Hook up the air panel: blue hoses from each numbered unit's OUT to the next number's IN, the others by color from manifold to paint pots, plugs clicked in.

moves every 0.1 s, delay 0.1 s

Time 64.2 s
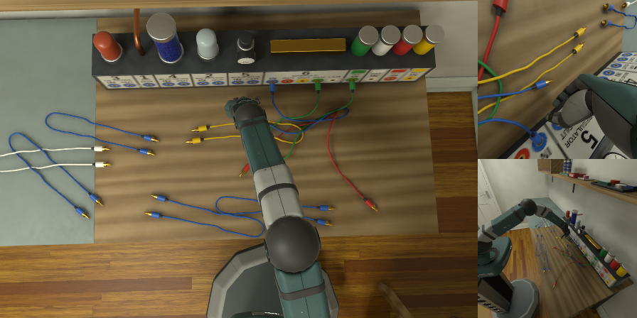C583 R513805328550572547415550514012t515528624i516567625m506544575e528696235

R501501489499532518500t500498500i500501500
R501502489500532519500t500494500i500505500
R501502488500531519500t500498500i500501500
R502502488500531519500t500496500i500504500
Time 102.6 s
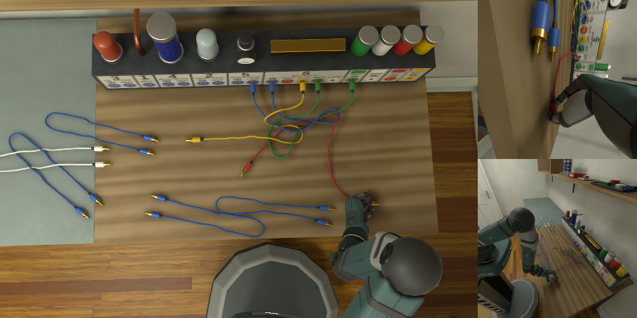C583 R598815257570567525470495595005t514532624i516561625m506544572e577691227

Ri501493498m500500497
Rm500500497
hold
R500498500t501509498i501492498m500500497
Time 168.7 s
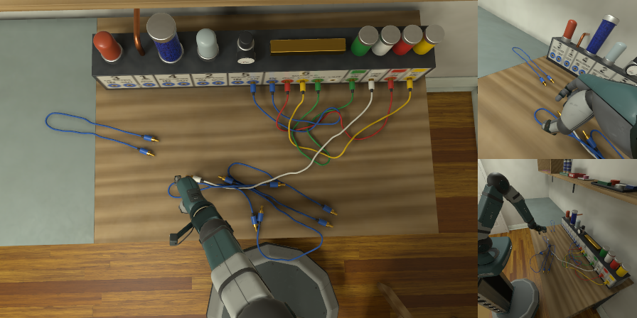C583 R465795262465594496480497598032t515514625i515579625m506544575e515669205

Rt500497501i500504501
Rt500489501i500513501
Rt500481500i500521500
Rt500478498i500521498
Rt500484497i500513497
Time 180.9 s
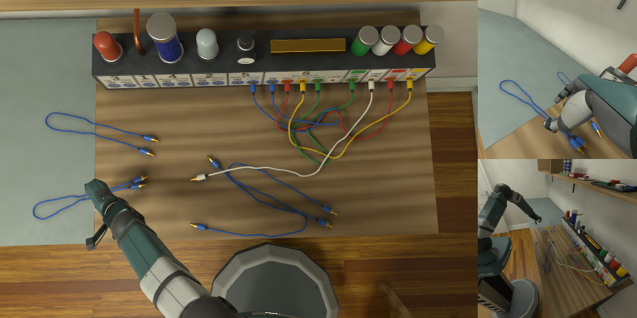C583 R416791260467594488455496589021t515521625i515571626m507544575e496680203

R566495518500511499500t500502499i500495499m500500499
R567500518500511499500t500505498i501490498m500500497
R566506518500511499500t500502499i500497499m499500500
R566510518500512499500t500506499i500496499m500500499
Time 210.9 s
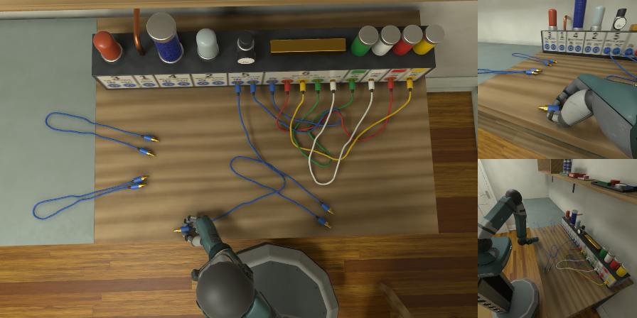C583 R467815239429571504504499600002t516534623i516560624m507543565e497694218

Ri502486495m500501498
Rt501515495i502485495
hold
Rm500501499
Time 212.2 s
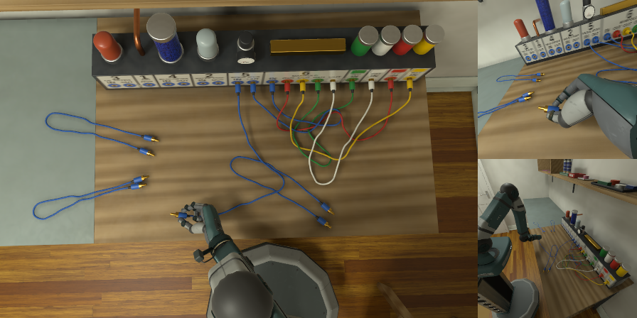C583 R467800254417554512531526591003t516534624i516560625m507545563e509678212

R502483555482525516500t502515495i503486495
R502488555482525516500t502517494i503484494
R501492556482526516500t502519493i503482493
R502498557482526516500
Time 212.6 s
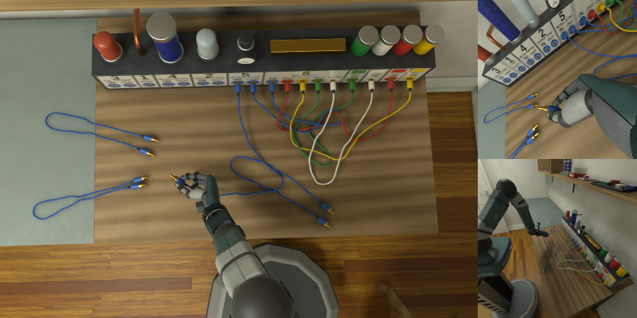C583 R466793277414540531550558565002t516535624i517560625m507545563e514676214

R502502557483526516500t502519493i502480492
R501508558483526516500
R500511559484526515500
R500514558485526514500
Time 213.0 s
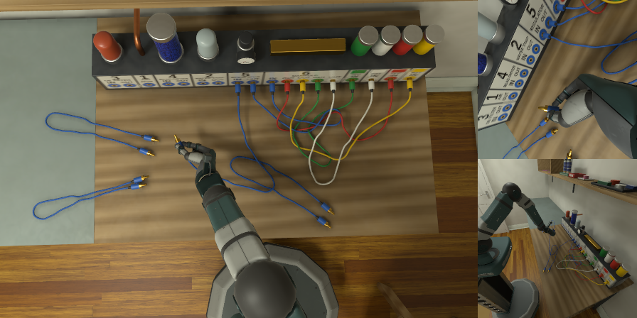C583 R466795301421531553551581528002t516535624i516559625m507545563e514684222

R500515554487524513500
R501518547491518509500
R501519538494512505500
R501518528497507503500
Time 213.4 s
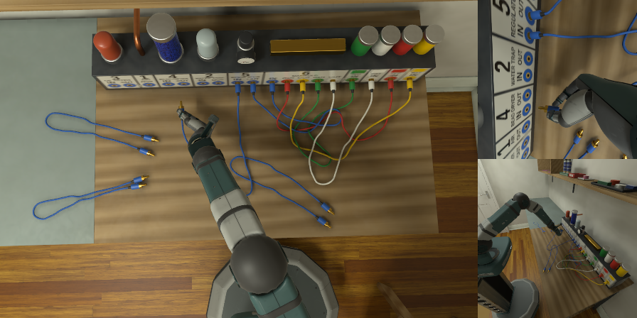C583 R466802323435530570542591500002t516535624i516559625m507545563e512698230

R501515520499504502500
R501509511
Rt502514496i502487496
Rt502508498i501493498
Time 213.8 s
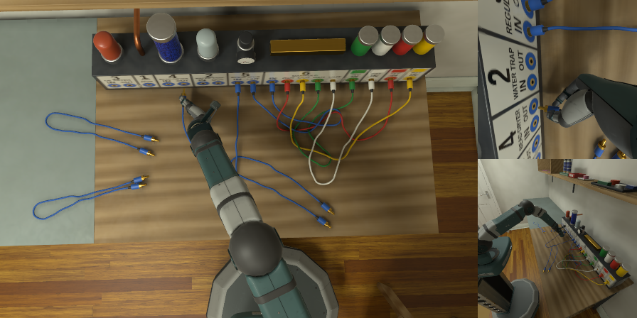C583 R466807331438530572539592496002t516535624i516559625m507545563e512704233

hold
hold
hold
R500500501
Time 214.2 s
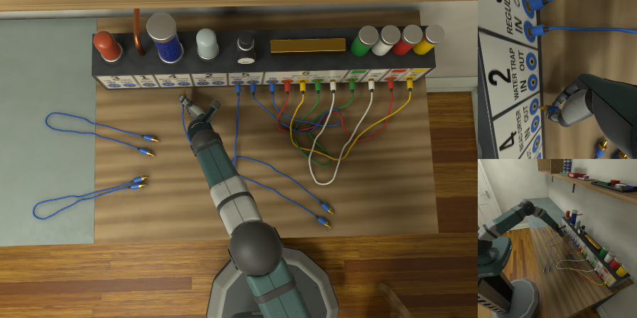C583 R466807330438530572539592496003t517534624i516560625m507545563e512704233

R499501504
R499503508
R499502509499499498500
R500499508498498497500
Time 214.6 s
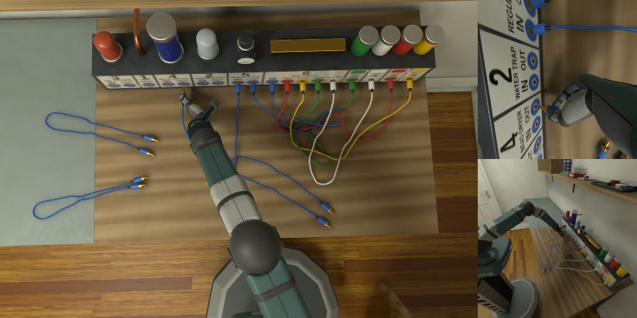C583 R466807333438530572540592496003t517534624i516560625m507545563e512707234

R501497506497498496500
R501497505496497495500
R501497504495496494500
R501496504495495494500t501511497i502490497
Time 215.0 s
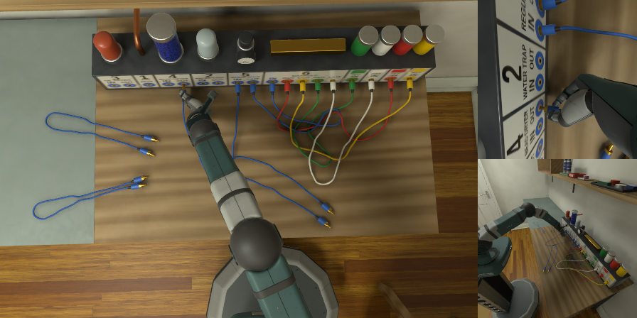C583 R466807335437538568546589493003t517534624i516560625m507545563e512708235

R500496505496497496500t501513496i502487496
R499497506t502514495i503485495
R499499507t503516494i503483493
R499499507t504518493i504480492
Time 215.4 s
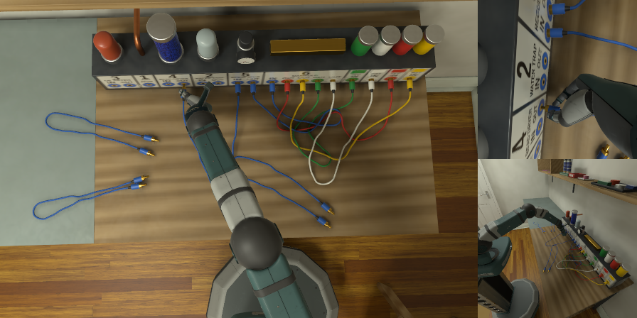C583 R466806335437544564550586490002t515536624i516561625m507545563e512710236

R499499508501500500500t504518493i503479491
R499499509
hold
R499499506
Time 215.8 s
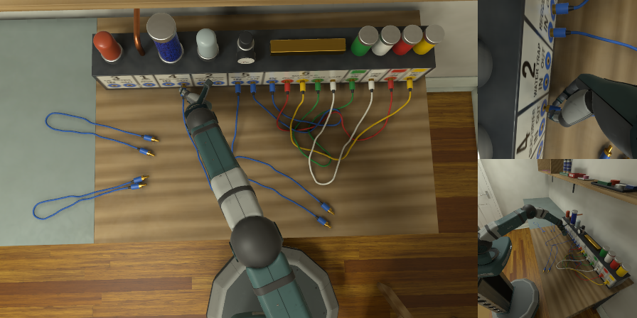C583 R466806337437544563551586490001t515536623i515560625m507545563e512711236

hold
hold
R499499503t504514495i503485494
R500500501t502505499i501495499
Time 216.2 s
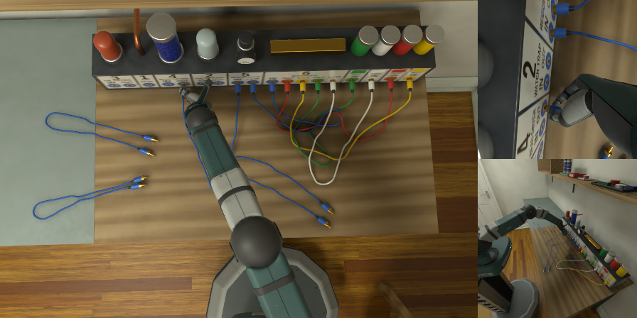C583 R466806337437544563551586491001t515536623i516561625m507545563e512711236

R500500497t500499500i500501500
R500501491t500499500
R500502485500500501500
R500503481
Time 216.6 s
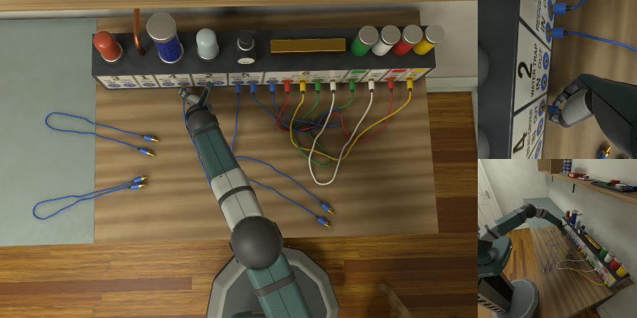C583 R466807334436544564550586491005t515534624i516562625m507545563e512708235

R500501486
Rt500499500i500499500m500500501
Rt500498500i500500501m500499505
Rt500497500i500501500m500499504
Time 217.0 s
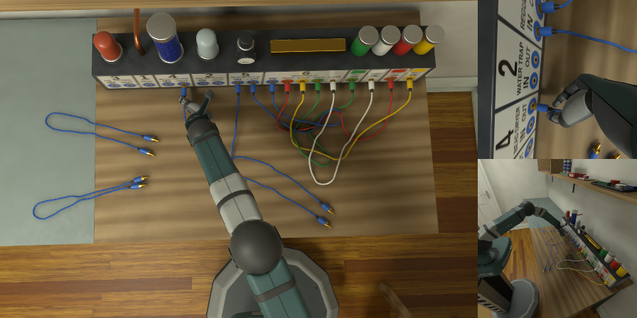C583 R466807330436543564550586491004t515534624i516562625m507545564e512705234

Rt500503500i500496500m499499510
R500501500t500503501i500495500
hold
Rt500503500i500495500
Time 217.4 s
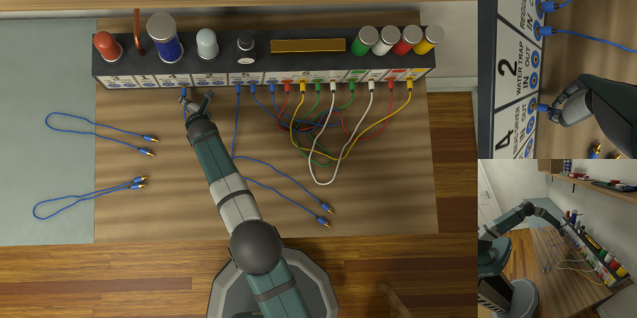C583 R466807330436543564550586491001t515535624i516558626m506544574e512705234

R500500501t500505500i500495500
R501499502t500505500i501494500
R501498503t500501500i500498500
R500496507t501507498i501491497m500500499
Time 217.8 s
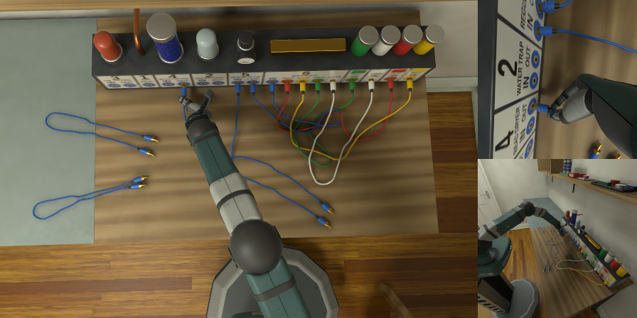C583 R466807331436544564550586491000t514538625i516556627m506544574e512706234

R500496512t503513496i503484495m500500497
R500495514t504519494i503482493
R499495517501500500500t505518494m500500497
R499494519m500500497
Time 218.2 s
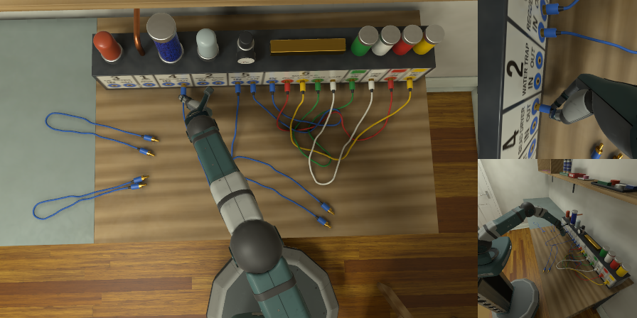C583 R466806332437545563551586490000t510540624i516556627m506544571e512707235

R498494520m500500497
R499494516m500500497
hold
Ri504478492m500500497
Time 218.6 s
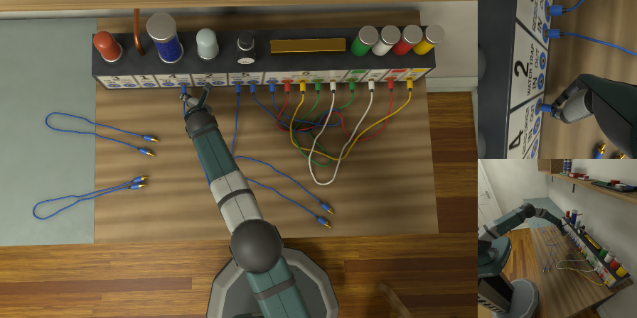C583 R466806334437546563551585489000t510542623i515558627m506544567e512709235

hold
R500496514
R500498507t506507498i503485495m500500501
R500500498503499501500t505495500i501498498m500500505
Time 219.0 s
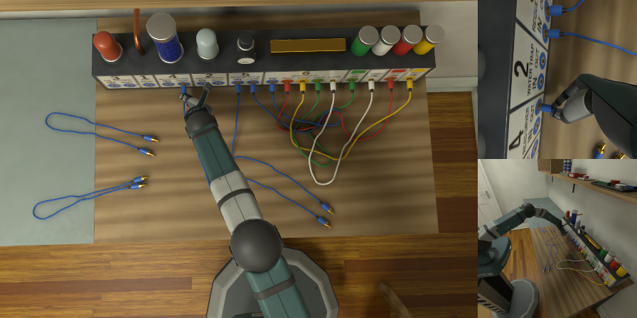C583 R466806333437545563551585490000t511541624i516558627m506544565e512708235

R500500494t504487501i499508499m500500504
R503497490t504495501i500502499
R511492486t502488501i499511499m500500502
R519486482501498498500t500495500i499504499m500500502
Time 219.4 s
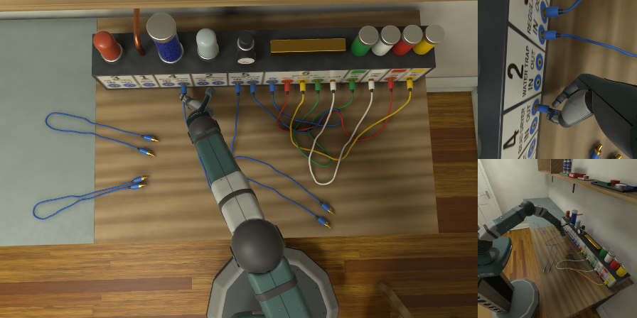C583 R468805330436544563550586492006t515532625i516562626m506544570e513702233

R526483473504490494500t500492500i499508500m500500502
R530482462508480489500m500500502
R529483457510473484500i500503500m500500502
R525485456511470482500m500500502
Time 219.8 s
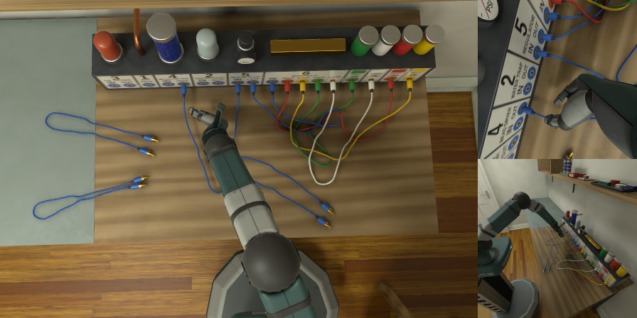C583 R479798315429548551562577514017t515525625i515569626m506544573e519686226

R524487457511470481500
R523488457511470481500m500500501
R521487456511470480500
R520487456512470480500
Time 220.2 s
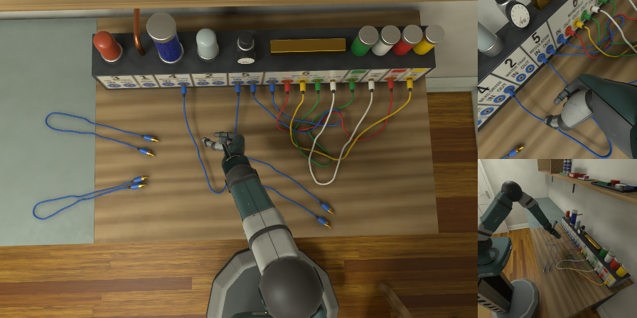C583 R489793296426561528565554553017t515524625i515569625m506544574e526674217

R519487457512470479500
R519487457511470478500
R518487456511470478500
R517488456511471478500
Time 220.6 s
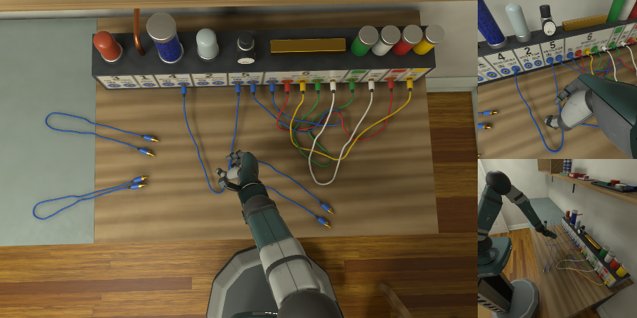C583 R498788277440579511547524585017t515524625i515569625m506544574e531664205

R516488457510472478500
R515489460510474479500
R512491468508479483500
R508494477506485488500
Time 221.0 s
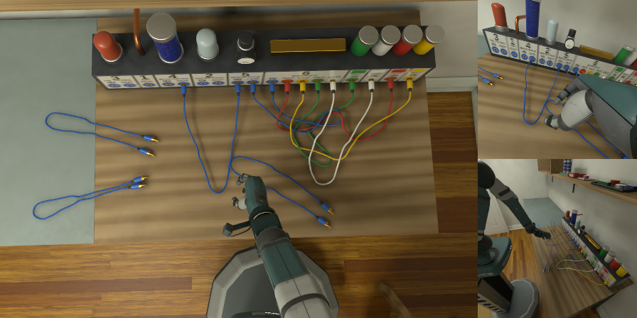C583 R505784261462592506517501599017t515524625i515569625m506544574e535657193

R503497488502492494500
R500499496500497498500
hold
R500500501500500500500
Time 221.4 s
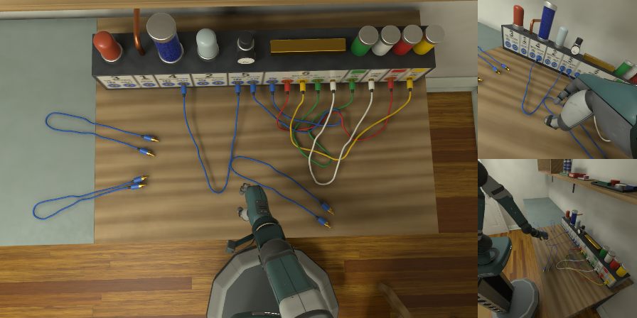C583 R506783258467594505510498600017t515524625i515569625m506544574e536656190

hold
hold
R500495500e500495500
R500487500e500487500
R500479500e500480499
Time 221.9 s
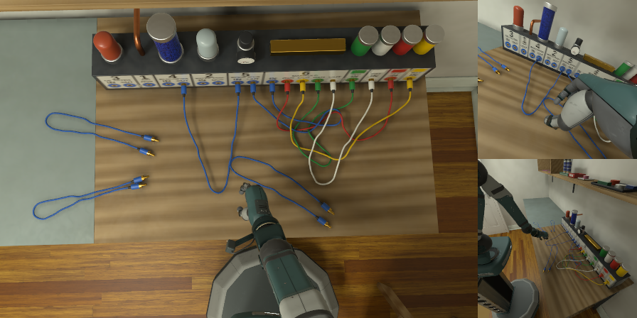C583 R506780258467594505510498600017t515524625i515569625m506544574e536653190

R500474500e501477496
R500475500e501477496
R500477499e501478498
R500478500e500479500
